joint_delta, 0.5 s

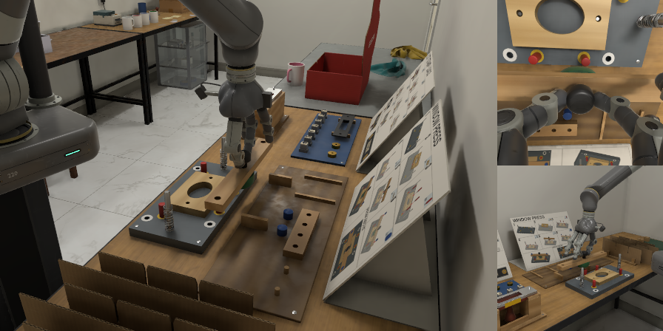R joints -17 24 32 112 -27 53 -68, 412 360 941, -1 7 -100, -32 94 7, 28, tips 0 -27 175, 30 97 175, 0 24 177, -30 98 175. Torso joints 720. Base. Camera 960 -312 1364, -55 69 -46, 78 63 2

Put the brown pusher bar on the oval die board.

R567337550630608515425485t500522492i500498501m500468486r500496501 B500500500
